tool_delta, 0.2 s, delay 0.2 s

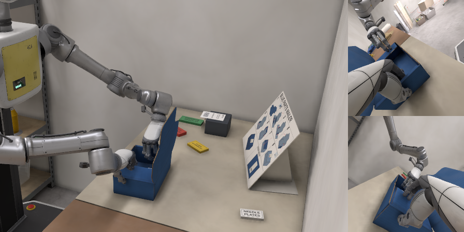R -132 831 1257, 21 92 33, 30 -39 87, 50, tips 13 17 134, 26 84 136, 7 82 135, -11 43 70. L -49 876 1460, 10 99 2, 36 -5 93, 3, tips 17 -41 133, 24 -61 134, 7 -60 134, -11 -47 60. Base. Camera 1696, 2 43 90, 100 -5 0

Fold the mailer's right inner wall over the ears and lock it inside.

R489491510516505487477t501510499i500495500m500497500r500501498 L501500505500500500497t502464481i498518492m499512494r500501501 B500500500
